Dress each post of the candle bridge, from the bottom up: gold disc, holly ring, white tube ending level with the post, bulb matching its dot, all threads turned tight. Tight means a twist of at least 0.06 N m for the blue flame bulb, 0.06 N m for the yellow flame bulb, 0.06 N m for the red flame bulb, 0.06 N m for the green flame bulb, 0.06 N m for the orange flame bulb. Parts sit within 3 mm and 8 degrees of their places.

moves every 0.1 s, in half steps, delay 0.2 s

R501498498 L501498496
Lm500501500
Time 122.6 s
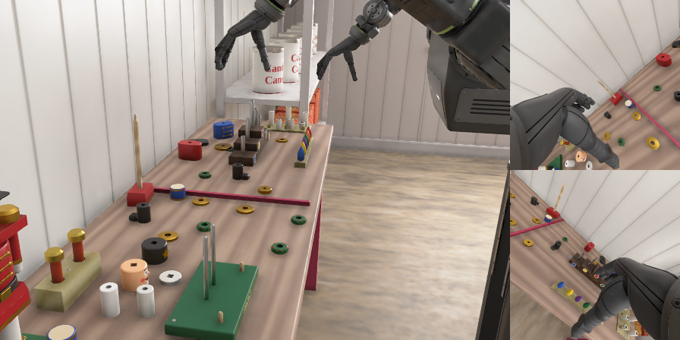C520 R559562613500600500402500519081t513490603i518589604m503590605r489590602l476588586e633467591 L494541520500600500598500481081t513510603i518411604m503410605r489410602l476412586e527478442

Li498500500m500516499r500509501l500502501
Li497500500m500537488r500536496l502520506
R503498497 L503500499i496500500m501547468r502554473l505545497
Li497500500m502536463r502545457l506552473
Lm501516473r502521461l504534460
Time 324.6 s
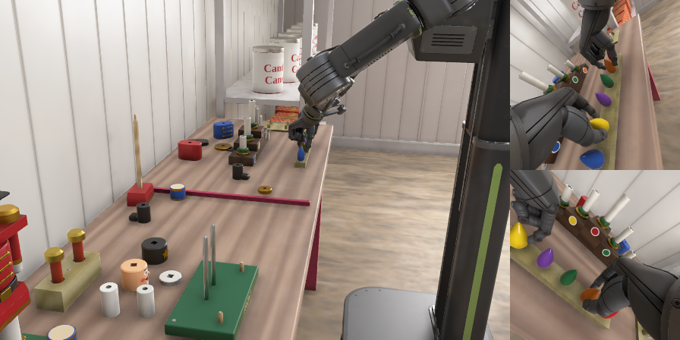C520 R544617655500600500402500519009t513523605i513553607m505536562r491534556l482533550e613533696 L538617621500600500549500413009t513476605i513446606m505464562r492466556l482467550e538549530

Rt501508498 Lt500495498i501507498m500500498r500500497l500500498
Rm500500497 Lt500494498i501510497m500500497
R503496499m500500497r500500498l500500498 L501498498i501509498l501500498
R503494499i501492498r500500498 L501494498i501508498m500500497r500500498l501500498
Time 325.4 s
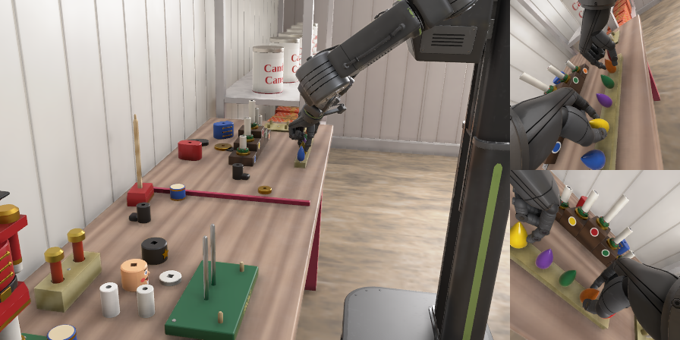C520 R544616656500600500402500519008t513523604i513552606m505537557r492534551l482533546e613533696 L538616621500600500549500413007t513475604i513448606m505463558r492466552l483467547e538549530

R501472496 L503472499i501508498m500500499l500499499
Rm500501499r500501499l500501499 Lr499499499
Lm500499499l500499499
R501496498
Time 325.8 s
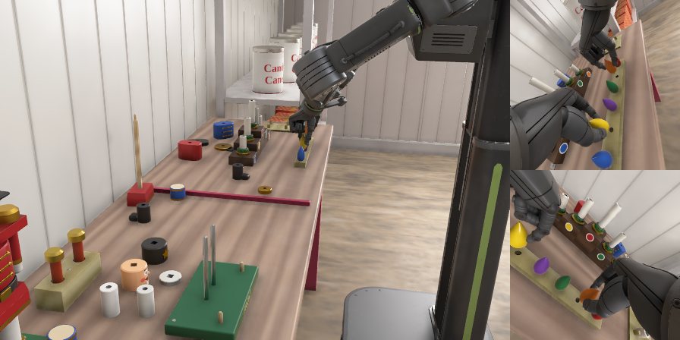C520 R544611655500600500402500519009t513523604i513552606m505537555r492534549l482534544e614529697 L538611621500600500549500413007t513475604i513448606m505463556r492465550l482466545e536546529

Lt501491498r500500499
Lm500500499
R493494502499498502500 L492492499i502509497
R479486512499492502500 L476480503500496500500
R456474526500484500500 L451462509500490500500
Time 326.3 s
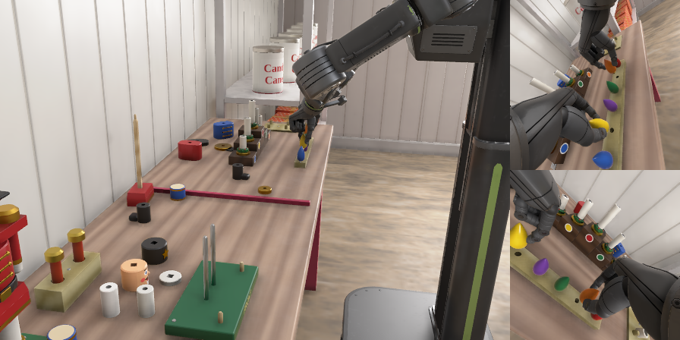C520 R544610655500600500402500519009t513523604i513552606m505538555r492535549l482535544e614529697 L538611621500600500549500413007t513475604i513448606m505462555r491465549l482465544e536545529

R430462540501474498500 L425444518500482500500
R412452551501466498500 L405430522500476500500e476454524
R401446558501460498500 L393422524500472500500e474446529
R397442559498456499500 L391418526500472500500
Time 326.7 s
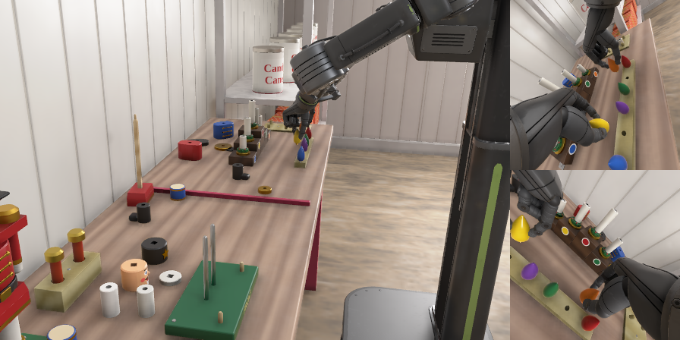C520 R537607660501600500400501510009t513523604i513552606m505538555r492535549l482535544e611526698 L530605623500600500554500416007t513475605i514448606m505463554r491465549l482466544e533541531

R394440560498456499500 L389418525498472499500
R395442558500456500500 L391420526497472501500
R397448559500460500500 L391426524499474502500
R411466549499468502500e426490482 L407446522499478502500
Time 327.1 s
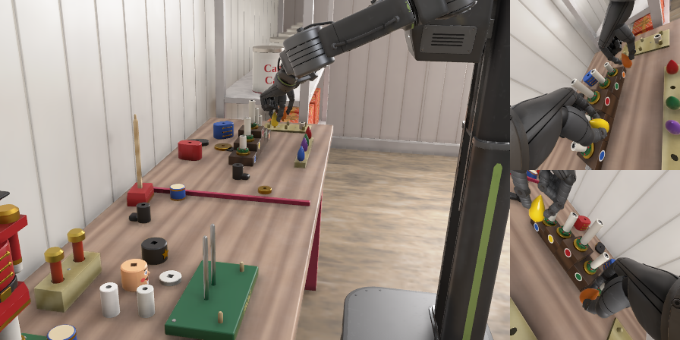C520 R519598670503600500401503486009t513523604i513552606m505538555r492535549l482535544e603521699 L511592627501600499567499425007t513475605i514448606m505463554r491465549l482466544e529532536

R434488535499478502500e441502481 L430474515
R460502519 L455496509
R483506507
hold
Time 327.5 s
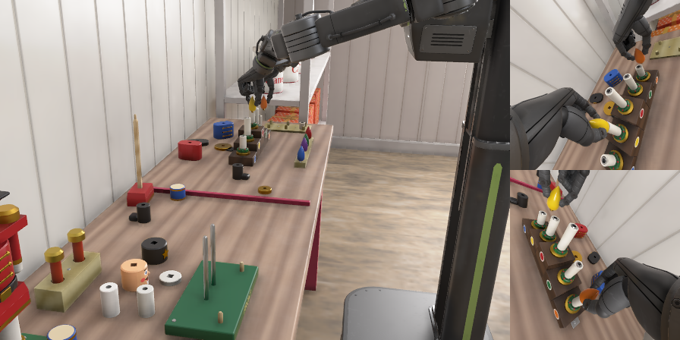C520 R505593678503600500405502469009t513523604i513552606m505538555r492535549l482535544e593520696 L496584631501600498575498433007t513475605i514448606m505463554r491465549l482466544e529528543

hold
hold
L503498499500498500500
hold
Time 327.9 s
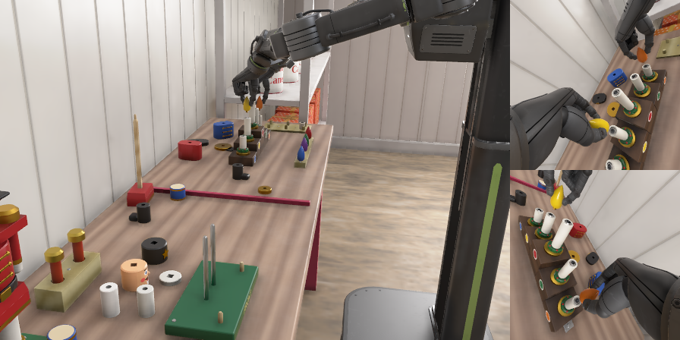C520 R504594679502600500405502468009t513523604i513552606m505538555r492535549l482535544e592521695 L494585631500600498575498434007t513475605i514448606m505463554r491465549l482466544e530528543

hold
R503498497
hold
hold
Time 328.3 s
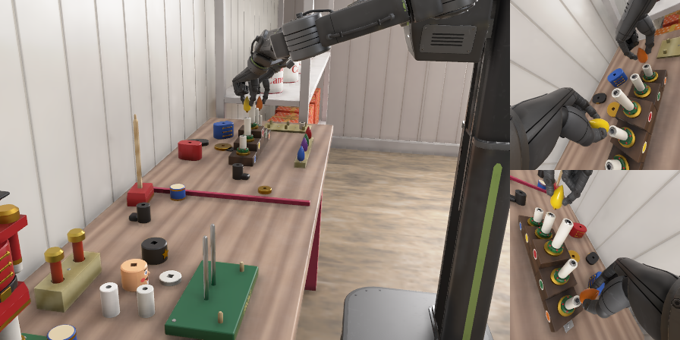C520 R504594679502600500405502468009t513523604i513552606m505538555r492535549l482535544e592521695 L495585631501600498575498434007t513475605i514448606m505463554r491465549l482466544e530528543

Rt499508498r500501499 L501500496
hold
hold
hold
R501506498 L503506497
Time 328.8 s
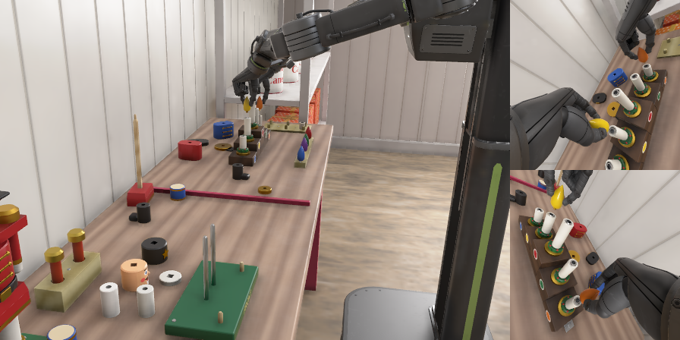C520 R504594679502600500405502468009t512523604i513552606m505538555r492536548l482535544e592521695 L494585631501600498575498434007t513475605i514448606m505463554r491465549l482466544e530528543

R501516498501500498500t502507499 L505514497498500499500t502491498i500508498l500500499
R501520498 L505518497
R501516498 L503516497
R501512498 L501514496
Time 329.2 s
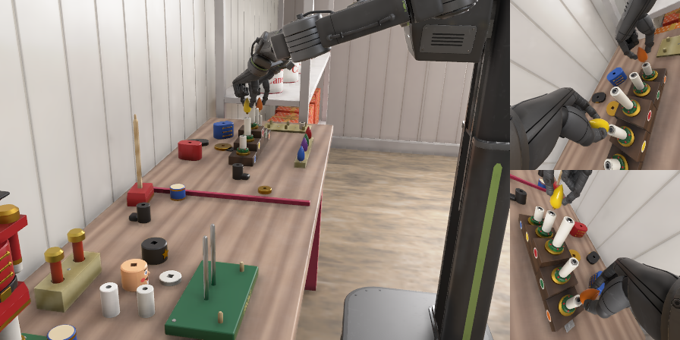C520 R504596679503600500405503468009t512523604i513552606m505538555r492536548l482535544e592522695 L495587631501600497575498434007t514475605i513447606m505463554r491465549l482466544e530529544

R501510496 L501512496
R501508496
R503506497500504500500 L503506499500506500500
R503504499500532500500 L501504498498532499500e497492497
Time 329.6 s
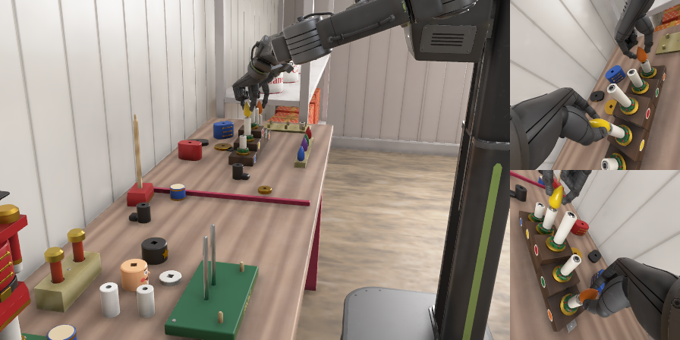C520 R503598679503600500405503468009t513523605i513552606m505538555r492536548l482535544e591523694 L495589631501600497575497434007t515475605i513448606m505463554r491465549l482466544e531530544

R503502499501564498500 L503504497498564499500
R503502499501594498500 L503504497500594500500t498492498
R503500499502612501500 L503502497500612500500
R502500501503620503500 L501500496502618501500
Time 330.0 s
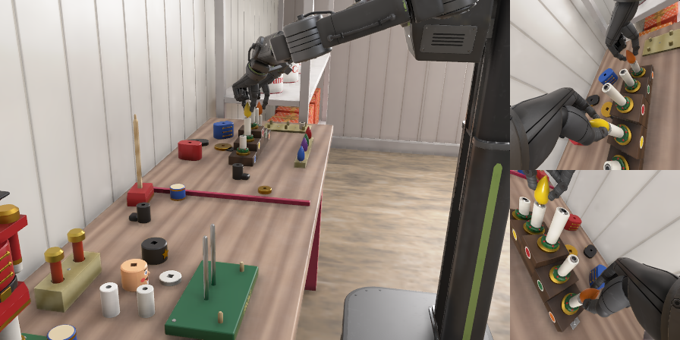C520 R504599679505600499400504494009t512524605i513552606m505538555r492536548l482535544e591522694 L495589631500600496554496416007t515474605i513448606m505463554r491465549l482466544e530529543

R502498501503618503500 L501500498502616501500
R502496501503602503500 L501498498504602501500
R502494501501580503500 L503496499503580499500
R503494499502554501500 L503494499503554499500
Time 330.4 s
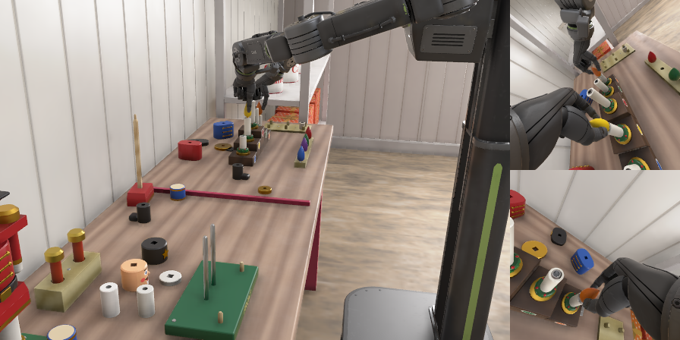C520 R504599679503600498417504555008t513524605i513553606m505538555r492536548l482535544e589528692 L495589631497600496494496400007t515475605i513448606m505463554r491465549l482466544e532529549

hold
hold
L503496497
R501496498 Lt496491497
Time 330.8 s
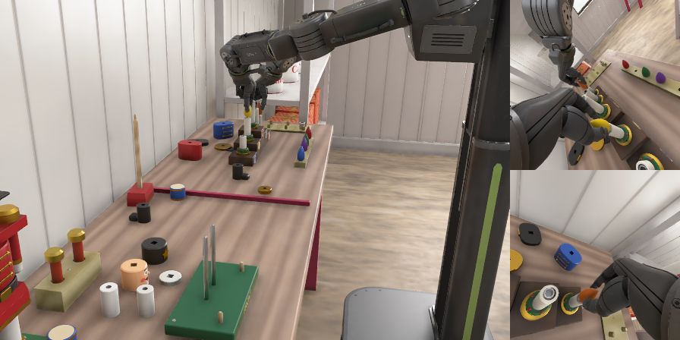C520 R504599679502600498432503573008t513524605i513552606m505538555r492536548l482535544e587530690 L495589631498600497471497404007t515475605i513449606m505463554r491465549l482466544e535528557

R501496498
hold
hold
L503496499
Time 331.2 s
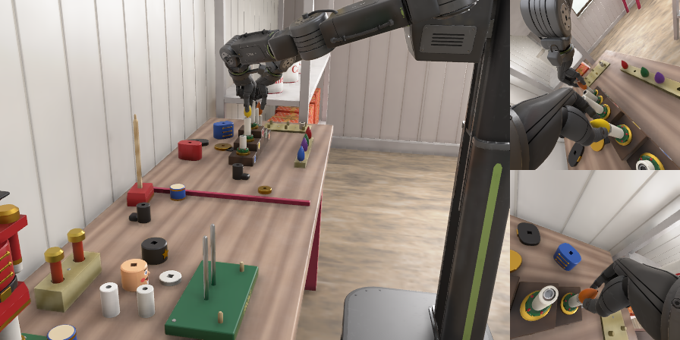C520 R504598679502600498432503573008t513524605i513552606m505538555r492536548l482535544e587530690 L495589631497600497471497404007t514475605i513449606m505463554r491465549l482466544e535528557

R501498498t500504499i501496499 Lt498495499i501504499
R497498501t500499500i500501500 L503498503t501500500i500501500
R493500502499494502500 L502498507502494501500t500501500i500499500
R487502502501482503500t500499500i499502500 L500500513503482499500t500501500i500498500
R480504502503470503500t500499500i499503500 L496502518505470497500t499501500i499497500
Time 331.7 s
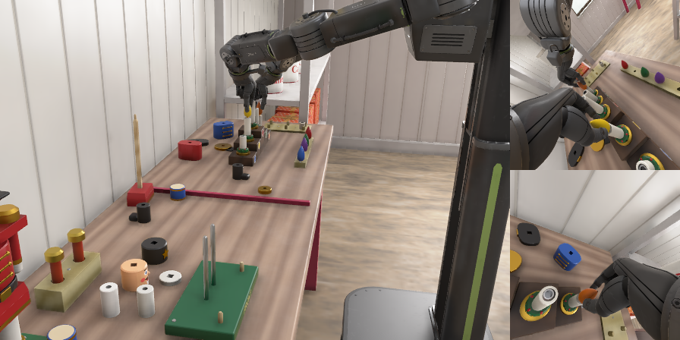C520 R504598679502600498432503573010t513522605i513552606m505538555r492536548l482535544e587530690 L495589631497600497471497404009t515477605i513449606m505463554r491465549l482466544e536528558

R475506500503460503500t501499500i500503500 L491504520506460496500t499500499i499496500
R471506499503456503500t501496499i500509500m500500502r500500501l500499501 L486504523506456496500t498503499i500491500m500501502r500500502l500501502
R469506498501454503500t501495499i500510500m500501503 L483504526503454497500t497504499i500489500m500502504l500501503
R473504500502452501500m500499505r500497504l501498503 L487502527503454499500t497501499r500503503
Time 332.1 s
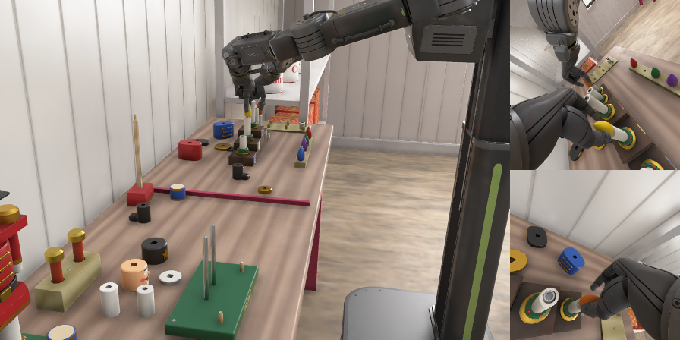C520 R500599679501600499421501561019t513515605i513555606m505538555r492536548l482535544e586529690 L494589634499600499487499401020t515486605i512445606m505463554r491465549l482466544e536529557

R476502503500452500500t498499499m500499505r500498504l500499504 L493500527502454501500t499498499m500500505r500502503l501502503
R484500505500452500500t497501499r500499502l500499504 L500498521501452503500t501496499m500499504r500501503e490494491
R489498509499454502500t495502500m500500503r500500502l500500503 L505498516501452503500t504495500r500500502l501501502
R498498512501454503500t493502500r500500502 L512498508500452500500t506496500m500499502r500500502
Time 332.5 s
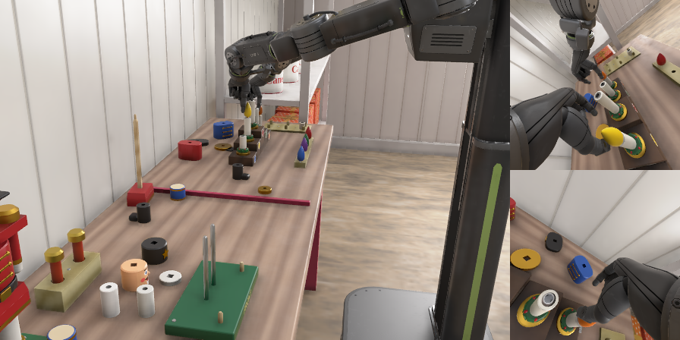C520 R495600679501600500408501538028t517510604i512565606m505537560r492534552l482533547e585528690 L491590638500600500512500401029t508491604i513435606m505464560r492467552l482468547e536529557

R508498513501454503500t491502500 L518498502500454500500t507497500
R518500508502452501500t491499500r500500502l500500501 L520498492502454501500t509500501l500499501e485500470
R528500505500452500500t490496500 L521500481502452501500t510504501r500499501e486508466
R532500492499452502500 L517500472502452501500t510509502e488512465
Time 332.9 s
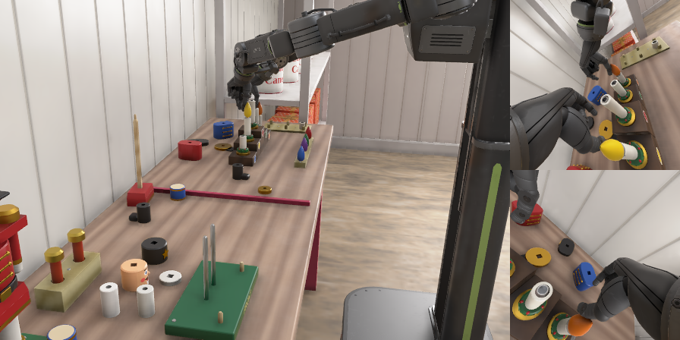C520 R494600680501600500401501517022t517516604i512565606m505537562r492534554l482533549e586527690 L491590640500600499535500406021t507482603i513435606m505463562r492467554l482468549e534527555

R528496484499454502500t499496500 L507500465502452501500t505509501l500500501e493518468
R523498476499454502500t503499500 L497498465502454501500t500505501e497518476
R519500475500456500500t504501501 L487500468502454501500t496500500
R513500473500464500500t505502501 L485498476502464501500t495498500
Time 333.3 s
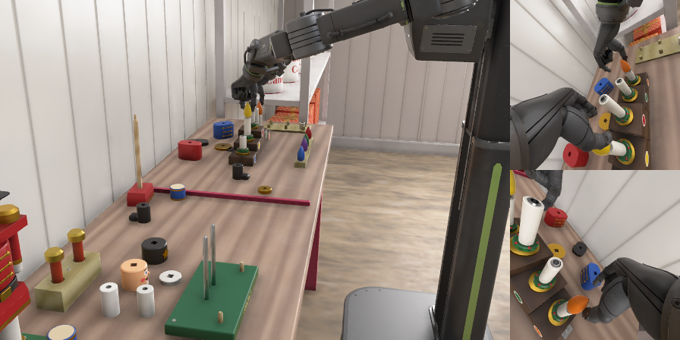C520 R499600680500600500401500487026t508512604i512565606m505537562r492534555l482533550e589524693 L494590636500600500561500421026t518487604i513435606m505463562r492466555l482467550e531529547

R507498473500476500500t506503501 L483500482500476500500
R498498472t506504500e487502494 L480498489t495496500
R489500475t505506500e480500491 L475500498
R481500481t503507499 L477500507t497493500
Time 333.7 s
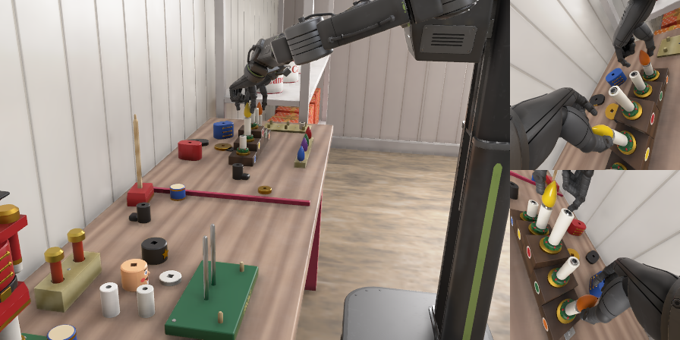C520 R501600677500600500405500469029t510510605i512565606m505537562r492534555l482533550e589525693 L492590633500600501574501433028t515490605i513435606m505463562r492466555l482467550e531530546

R476500488t501507499 L481500515
R478500497t498506499 L489498520t502493500
R480498504 L497498522
R484498510t496502500 L506498521t504497499
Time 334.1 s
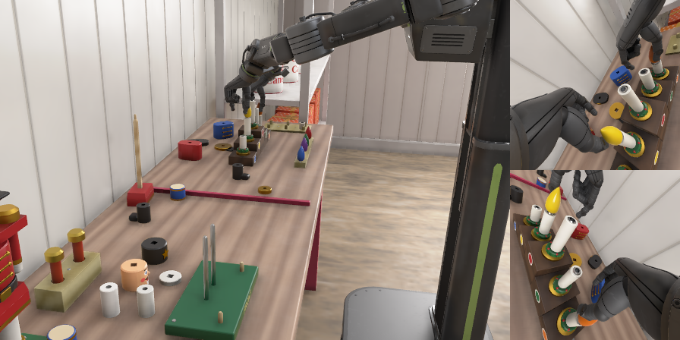C520 R497600674500600500406500467023t517515604i512565606m505537562r492534555l482533550e585525691 L487590633500600500575500434024t509486605i513435606m505463562r492466555l482467550e533530550

R489498513t495500500 L511498518
R498500518t495499500 L517500512t504501500
R506500521t495497500 L523500507t504504501
R510500516t496495500 L523500501t503505501
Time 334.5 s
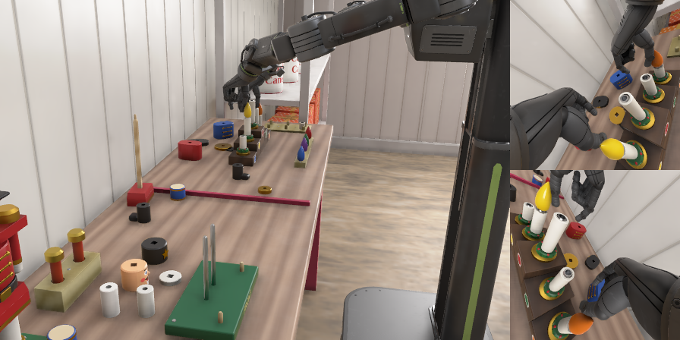C520 R494600675500600500405500467019t515519604i512565606m505537562r492534555l482533550e584526690 L487590637500600500575500434018t511480604i513435606m505463562r492466555l482467550e534529554

R510498509t497493501 Lt502506501
Rt499493501 Lt500506500
Rt501495501 Lt499505500
Rt502496500
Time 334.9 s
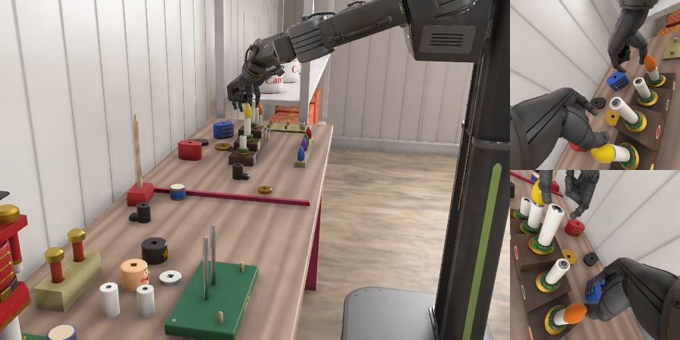C520 R495600678500600500406500467022t510517604i512565606m505537562r492534555l482533550e584526690 L490590639500600500575500434022t515483604i513435606m505463562r492466555l482467550e534530553

Rt503497500 Lt497504500
Rt504497500
Lt496503500
Rt504498500
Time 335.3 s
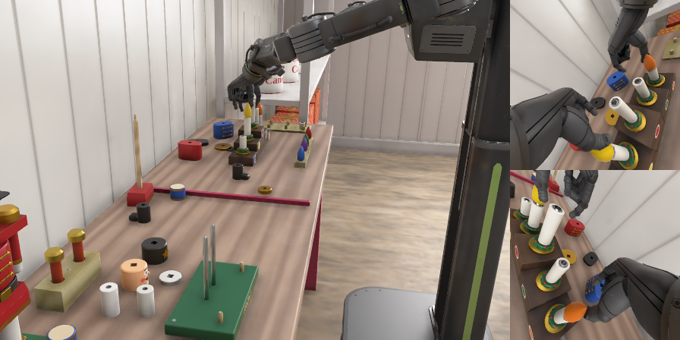C520 R495600679500600500406500467025t509513604i512565606m505537562r492534555l482533550e585526690 L490590638500600500576500434025t516486604i513435606m505463562r492466555l482467550e534530553

R505498497t505498500 L504498493t495502500
R508498501 L509498492
R512498502t506498501 L512498489t494502500
R516498501 L513498485
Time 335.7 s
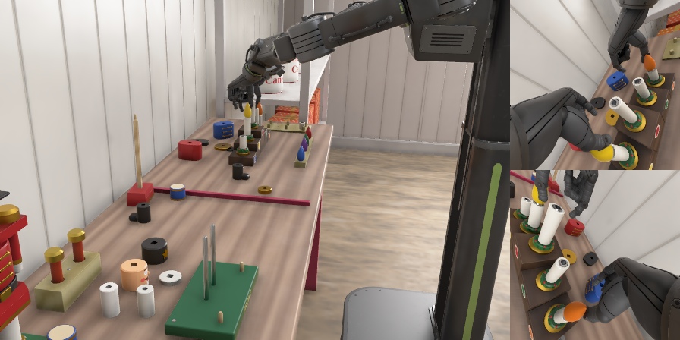C520 R495600679500600500406500467025t510513604i512565606m505537562r492534555l482533550e585526690 L490590638500600500576500434025t515486604i513435606m505463562r492466555l482467550e534530553

R517498499 L514498483t494503500
R518498495t506498500 L510498482t493503500
R517498493 L508500482
R518498491t506500500 L504500480t493502499
